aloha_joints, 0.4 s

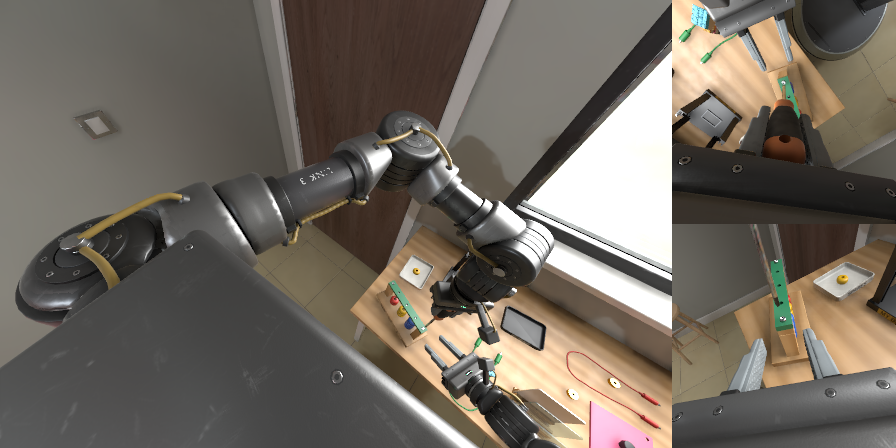R joints 12 44 -66 100 -6 -1 -151, 388 -118 132, 42 78 -47, 88 -47 0, 44. L joints 89 -12 -109 90 -71 -1 -139, 414 -71 289, 0 0 -100, -48 88 0, 33. Torso joints 941. Base. Camera 111 44 870, 50 36 -79, 59 -81 0
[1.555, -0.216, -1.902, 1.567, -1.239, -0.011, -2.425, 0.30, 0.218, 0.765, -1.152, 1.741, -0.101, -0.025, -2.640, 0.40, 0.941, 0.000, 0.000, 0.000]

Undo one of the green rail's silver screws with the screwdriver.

[1.555, -0.216, -1.902, 1.567, -1.239, -0.011, -2.425, 0.00, 0.227, 0.650, -1.170, 1.567, -0.082, 0.030, -2.677, 0.40, 0.941, 0.000, 0.000, 0.000]
